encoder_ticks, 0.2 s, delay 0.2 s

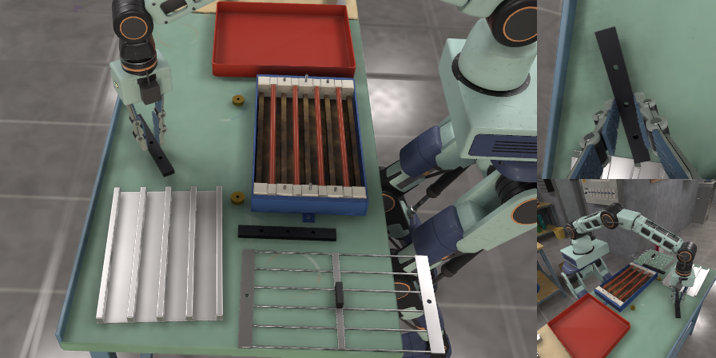R joints -3 65 12 51 -12 66 72, 693 91 41, -1 0 -100, -86 -50 1, 22. Torso joints 327. Base. Camera 476 982 941, -2 -66 -75, -100 -2 4
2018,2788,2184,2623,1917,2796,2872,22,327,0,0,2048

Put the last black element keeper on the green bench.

2019,2809,2180,2628,1917,2766,2868,13,328,0,0,2048
